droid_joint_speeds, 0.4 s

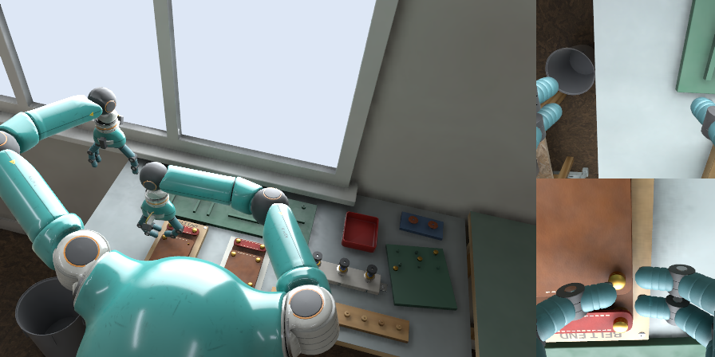R joints 115 3 -72 73 82 -92 3, 386 209 44, 0 0 -100, -1 100 0, 13, tips 0 -15 129, 12 15 131, -12 14 130. L joints 126 91 -100 93 -74 81 -65, 527 405 130, 0 1 -100, -1 -100 -1, 106, tips 0 62 145, 12 -61 147, -12 -61 147. Torso joints 370. Base. Camera -392 -209 1158, 69 12 -71, 23 -97 7

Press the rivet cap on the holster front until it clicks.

[0.02, -0.05, 0.01, -0.06, 0.00, 0.00, 0.00, 0.90, 0.000, 0.000, 0.000, 0.000, 0.000, 0.000, 0.000, 0.000, 0.000, 0.00, 0.00, 0.00, 0.00, 0.00, 0.00, 0.00, 0.16, 0.000, 0.000, 0.000, 0.000, 0.000, 0.000, 0.000, 0.000, 0.000, 0.000, 0.000, 0.000, 0.000]
